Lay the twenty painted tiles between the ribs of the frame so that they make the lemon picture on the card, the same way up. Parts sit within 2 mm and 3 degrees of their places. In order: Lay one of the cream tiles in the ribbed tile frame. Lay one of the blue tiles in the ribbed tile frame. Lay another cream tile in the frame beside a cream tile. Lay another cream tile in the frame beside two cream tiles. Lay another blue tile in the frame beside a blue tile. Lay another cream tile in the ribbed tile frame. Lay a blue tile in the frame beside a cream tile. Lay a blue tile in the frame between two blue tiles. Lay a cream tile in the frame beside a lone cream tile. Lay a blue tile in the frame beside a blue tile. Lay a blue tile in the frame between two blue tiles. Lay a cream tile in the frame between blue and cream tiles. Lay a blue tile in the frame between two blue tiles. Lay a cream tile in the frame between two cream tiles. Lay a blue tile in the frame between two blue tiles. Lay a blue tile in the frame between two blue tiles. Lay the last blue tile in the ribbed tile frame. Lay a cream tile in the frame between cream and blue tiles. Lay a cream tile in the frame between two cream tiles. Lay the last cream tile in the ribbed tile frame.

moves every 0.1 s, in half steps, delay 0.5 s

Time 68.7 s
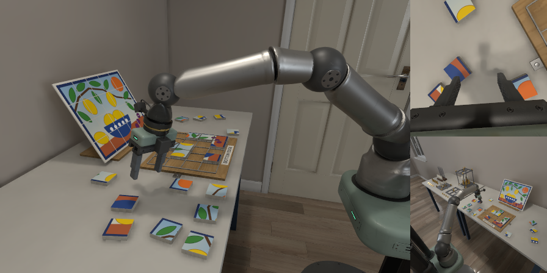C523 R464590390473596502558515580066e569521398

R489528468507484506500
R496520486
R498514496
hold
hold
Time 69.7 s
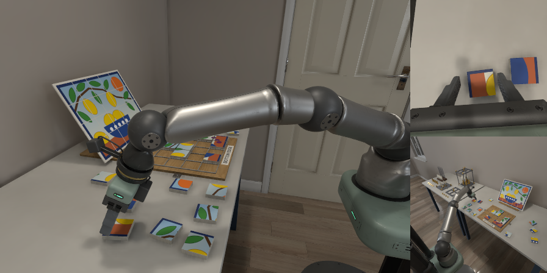C523 R454598358459591503506500600066e564540384

R506512504500494500500
R505518502
R503520501500498500500
R500520500
R501514502
R500506500500500500474
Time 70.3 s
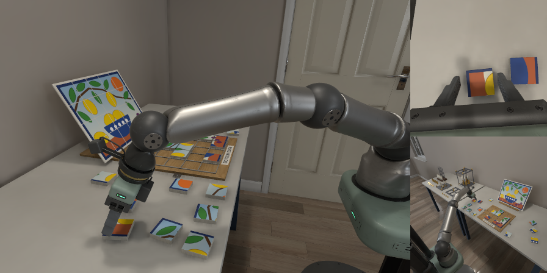C523 R455600359459591501503500600066e565538384

hold
R500500500
hold
R501498502
R500486500
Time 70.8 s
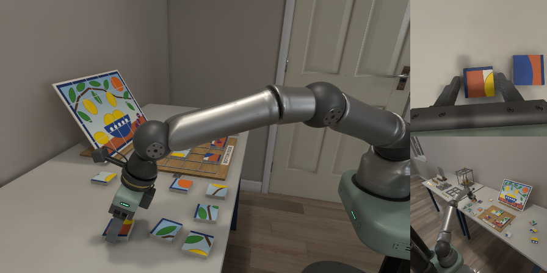C523 R455604359459591501502500600066e565538384

R501472502
R506458508500494500500
R515450520500488500500
R531454543500476500500
R549466566499462498500
R566482590499450498500
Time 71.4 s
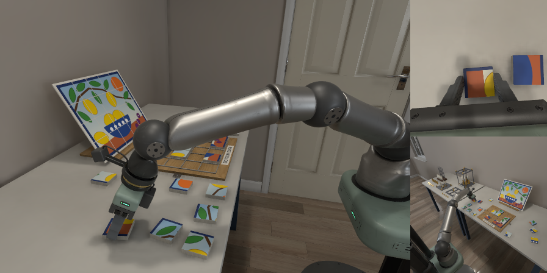C523 R455603359459591501502500600053e565537384

R576494600499442498500
R582500604500438500500
R583500606500438500500
R583500606501438497500
R581502607501436497500e535472594
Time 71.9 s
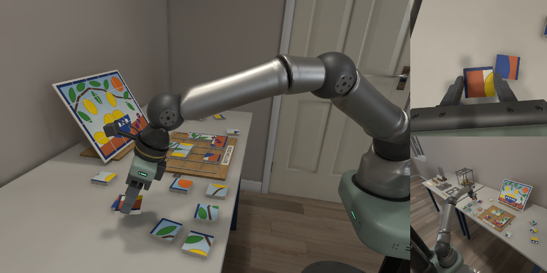C523 R462592368460591493483500599053e572520392

R581504607499436498500
R579504606499440498500
R570510596499446498500
R559518579499454498500
R540526555501468497500
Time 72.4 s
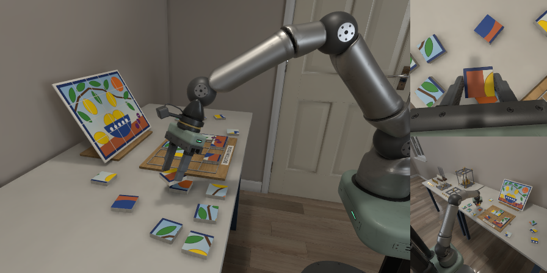C523 R484591397469591473433499574053e584500422

R521526530502482499500
R509520511
R504512505
hold
R500502500
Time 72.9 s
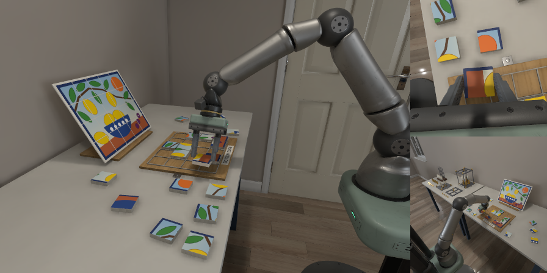C523 R504593423488591461405500530053e591497442

hold
hold
R500506500
R498512501
R498514501
